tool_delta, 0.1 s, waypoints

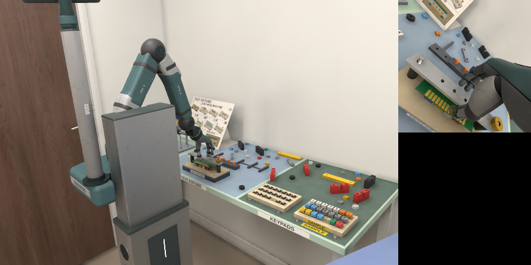R -5 570 1422, 0 100 0, 74 0 67, 42, tips 15 18 124, 24 76 126, 6 75 126. Base. Camera 1518, -2 30 96, 100 6 0

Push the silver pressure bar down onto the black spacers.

R501500503500500500500t500500500i500500500m500501500 B500500500
